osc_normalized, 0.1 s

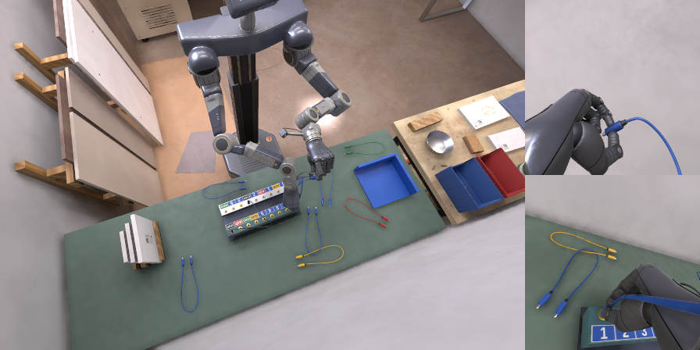R 682 19 979, 13 19 -97, 93 -37 5, 0, tips 15 38 125, 16 57 126, 7 43 72, -10 40 64, -21 40 58. L 688 39 1347, 81 -16 -57, -57 4 -82, 1, tips 18 -35 106, 19 -56 107, 6 -45 63, -10 -43 56, -22 -42 51. Base. Camera 875 -243 2131, -32 13 -94, 34 94 1

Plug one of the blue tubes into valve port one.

[0.000, 0.000, 0.000, 0.000, 0.000, 0.000, 1.00, 0.001, -0.023, 0.002, -0.007, 0.020, 0.003, 0.000, 0.000, 0.000, 0.000, 0.000, 0.006, -0.003, 0.000, 0.006, 0.000, 0.000, 0.000, 0.000, 0.000, 0.000, 1.00, 0.000, 0.000, 0.000, 0.000, 0.000, 0.000, 0.000, 0.000, 0.000, 0.000, 0.000, 0.000, 0.000, 0.000, 0.000, 0.000, 0.000, 0.000]
